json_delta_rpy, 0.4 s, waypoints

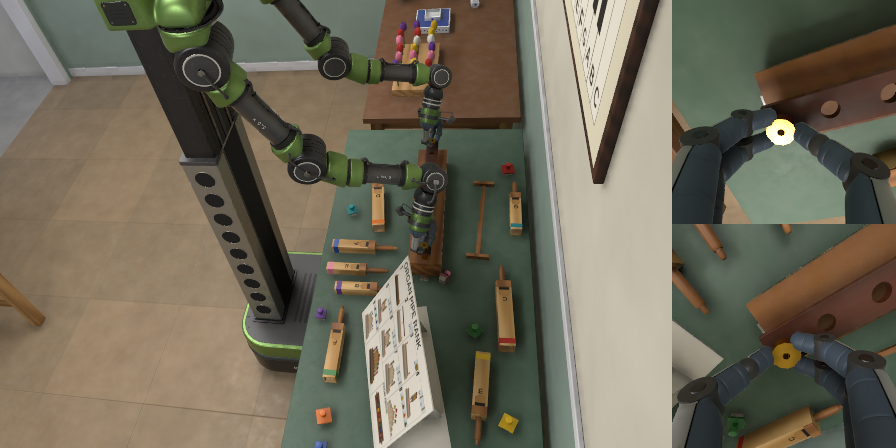R 530 -184 127, 3 3 -100, 43 90 4, 13, tips 0 -16 143, 12 14 145, -12 15 145. L 529 272 126, 3 5 -100, -40 -92 -6, 13, tips 0 15 143, 12 -15 145, -12 -15 145. Base. Camera 634 -1222 1481, -21 62 -76, 98 16 -14

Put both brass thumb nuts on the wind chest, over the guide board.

{"right": {"position": {"x": -0.4, "y": 1.9, "z": -0.9}, "rotation": {"roll": -0.2, "pitch": 0.6, "yaw": -58.3}, "grip": 0.00, "thumb": {"thumb_x": 0.0, "thumb_y": 24.1, "thumb_z": -12.0}, "index": {"index_x": 0.0, "index_y": -21.0, "index_z": -9.9}, "middle": {"middle_x": 0.0, "middle_y": -21.6, "middle_z": -10.2}}, "left": {"position": {"x": -1.6, "y": 1.8, "z": -1.0}, "rotation": {"roll": -0.1, "pitch": 0.6, "yaw": -58.2}, "grip": 0.00, "thumb": {"thumb_x": 0.0, "thumb_y": -24.6, "thumb_z": -12.2}, "index": {"index_x": 0.0, "index_y": 21.6, "index_z": -10.6}, "middle": {"middle_x": 0.0, "middle_y": 22.0, "middle_z": -10.1}}}
